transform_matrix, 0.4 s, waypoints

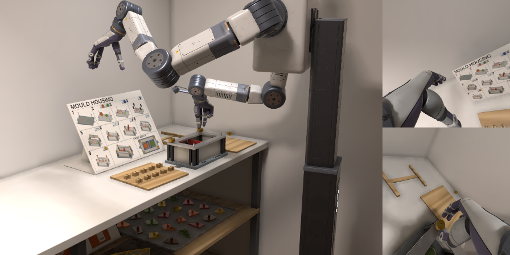R 462 -329 125, 0 0 -100, 6 -100 0, 32, tips 14 23 124, 24 70 126, 6 71 125, -10 41 65, -21 39 59. L 670 100 428, 0 0 -100, -100 5 0, 96, tips 15 12 123, 21 -106 124, 4 -106 125, -13 -107 122, -28 -104 102. Base. Camera -283 1721 666, 35 -90 -25, -93 -36 0
right matrix: 0.998 0.062 -0.001 0.462 0.062 -0.998 -0.003 -0.329 -0.001 0.003 -1.000 0.125; gripper: 0.032; thumb: 0.014 0.023 0.124; index: 0.024 0.070 0.126; middle: 0.006 0.071 0.125; ring: -0.010 0.041 0.065; little: -0.021 0.039 0.059
left matrix: -0.049 -0.999 0.000 0.670 -0.999 0.049 0.001 0.100 -0.001 0.000 -1.000 0.428; gripper: 0.096; thumb: 0.015 0.012 0.123; index: 0.021 -0.106 0.124; middle: 0.004 -0.106 0.125; ring: -0.013 -0.107 0.122; little: -0.028 -0.104 0.102
base: 0.000 0.000 0.000

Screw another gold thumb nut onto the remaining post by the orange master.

right matrix: 0.998 0.061 -0.002 0.462 0.061 -0.998 -0.003 -0.330 -0.002 0.003 -1.000 0.178; thumb: 0.015 0.023 0.124; index: 0.024 0.071 0.126; middle: 0.005 0.071 0.126; ring: -0.010 0.041 0.066; little: -0.021 0.039 0.060
left matrix: -0.049 -0.999 0.000 0.671 -0.999 0.049 0.001 0.100 -0.001 0.000 -1.000 0.427
